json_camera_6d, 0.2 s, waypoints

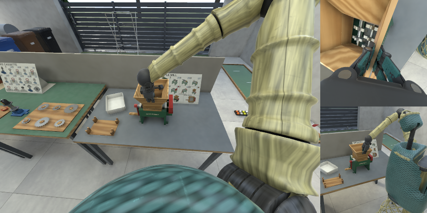R -62 -48 720, 2 38 93, -7 92 -38, 7. Base. Head -19 46. Camera 791, 0 -70 -72
{"arm": {"position": [-0.062, -0.048, 0.720], "rotation": [0.998, 0.053, -0.045, -0.066, 0.925, -0.375], "gripper": 0.007}, "base": [0.000, 0.000, 0.000], "head": [-0.331, 0.799]}

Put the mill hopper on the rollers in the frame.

{"arm": {"position": [-0.061, -0.047, 0.722], "rotation": [0.998, 0.053, -0.045, -0.066, 0.924, -0.378], "gripper": 0.032}, "base": [0.000, 0.000, 0.000], "head": [-0.330, 0.799]}
